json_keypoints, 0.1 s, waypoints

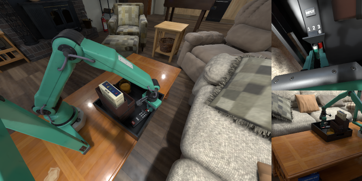R 354 -375 49, 3 -3 -100, 22 98 -3, 18. Camera 44 -475 584, 54 38 -75, 57 -82 0
{"arm": {"points": [350.4, -371.2, 168.5, 350.0, -393.5, 49.1, 358.2, -356.6, 48.2]}}

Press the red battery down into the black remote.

{"arm": {"points": [353.7, -372.3, 176.7, 350.6, -392.2, 56.9, 358.6, -355.2, 56.5]}}
